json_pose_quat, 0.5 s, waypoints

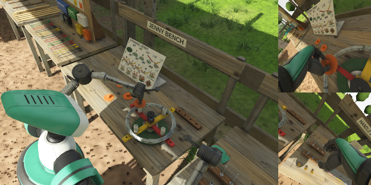R 553 -443 283, 1 0 -100, 100 10 1, 50, tips 15 14 124, 21 79 126, 3 79 126, -13 80 122, -28 82 109. L 598 120 181, 1 2 -100, -48 -87 -3, 9, tips 17 -28 124, 16 -60 125, 6 -45 63, -10 -43 56, -22 -42 51. Base. Camera 52 -614 1081, 44 60 -67, 81 -59 0
{"right": {"position": [0.553, -0.443, 0.283], "rotation": [0.004, 0.672, 0.741, 0.001], "gripper": 0.050, "thumb": [0.015, 0.014, 0.124], "index": [0.021, 0.079, 0.126], "middle": [0.003, 0.079, 0.126], "ring": [-0.013, 0.080, 0.122], "little": [-0.028, 0.082, 0.109]}, "left": {"position": [0.598, 0.120, 0.181], "rotation": [0.012, -0.968, 0.250, -0.003], "gripper": 0.009, "thumb": [0.017, -0.028, 0.124], "index": [0.016, -0.060, 0.125], "middle": [0.006, -0.045, 0.063], "ring": [-0.010, -0.043, 0.056], "little": [-0.022, -0.042, 0.051]}, "base": [0.000, 0.000, 0.000]}

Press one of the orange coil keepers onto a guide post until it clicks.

{"right": {"position": [0.553, -0.443, 0.284], "middle": [0.004, 0.079, 0.126]}, "left": {"position": [0.601, 0.122, 0.159], "rotation": [-0.012, -0.968, 0.251, 0.012], "gripper": 0.000, "thumb": [0.017, -0.049, 0.117], "index": [0.019, -0.041, 0.117], "ring": [-0.011, -0.043, 0.056]}}
